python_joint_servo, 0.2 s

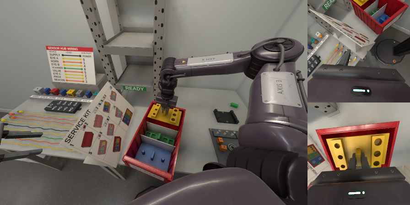R joints 120 50 -127 107 -73 14 7, 467 -263 162, -1 0 -100, -70 -72 1, 14. L joints 96 90 -75 121 -72 33 -138, 422 261 306, 22 -60 -77, -97 -7 -23, 50. Torso joints 787. Base. Head -24 45. Camera 129 -32 644, 64 -29 -71, -41 -91 0
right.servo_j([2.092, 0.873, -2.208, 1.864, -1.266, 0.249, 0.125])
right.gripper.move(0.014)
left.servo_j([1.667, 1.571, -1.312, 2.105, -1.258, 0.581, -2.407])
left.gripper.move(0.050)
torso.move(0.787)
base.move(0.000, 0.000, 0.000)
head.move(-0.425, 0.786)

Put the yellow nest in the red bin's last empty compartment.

right.servo_j([2.047, 0.859, -2.249, 1.851, -1.198, 0.210, 0.129])
right.gripper.move(0.000)
left.servo_j([1.665, 1.573, -1.314, 2.106, -1.255, 0.581, -2.408])
torso.move(0.788)
head.move(-0.422, 0.786)
